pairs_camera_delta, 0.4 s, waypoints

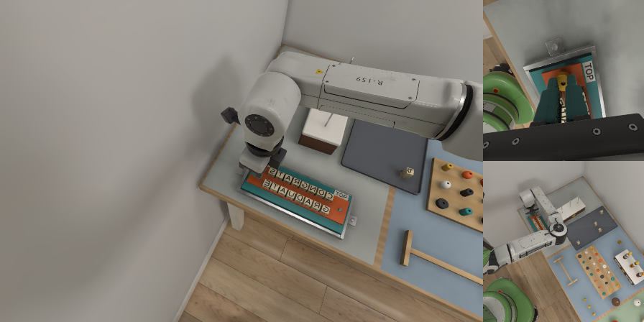R 41 19 538, 0 44 90, 53 -77 37, 12. Base. Head 11 64. Camera 1350, 0 -43 -90

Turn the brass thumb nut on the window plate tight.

position x=+0 y=+4 z=+9 rotation rx=+0.0 ry=+16.0 rz=+33.4 | head pan=+0.2 tilt=-0.1
